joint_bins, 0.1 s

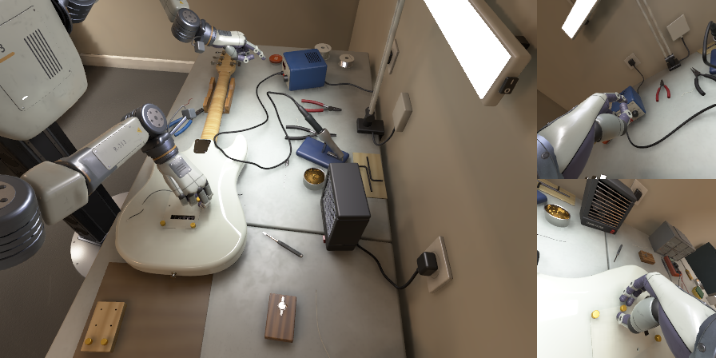R joints 86 21 -109 113 47 -92 122, 490 -48 81, 0 0 -100, 92 -40 0, 18, tips 15 30 125, 23 63 125, 6 63 125, -10 40 62, -21 39 57. L joints 41 99 -72 135 5 -63 106, 429 464 138, 32 20 -93, -79 -48 -37, 0, tips 33 -78 94, 29 -110 121, 5 -40 64, -10 -37 59, -22 -37 54. Torso joints 639. Base. Camera 791 -405 716, -19 58 -79, 95 31 0

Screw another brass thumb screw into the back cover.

135 138 119 132 122 161 96 45 128 128 128 128 128 128 128 128 128 128 128 128 128 128 129 128 128 128 128 128 128 128 0 128 128 128 128 128 128 128 128 128 128 128 128 128 128 128 128 128 128 128
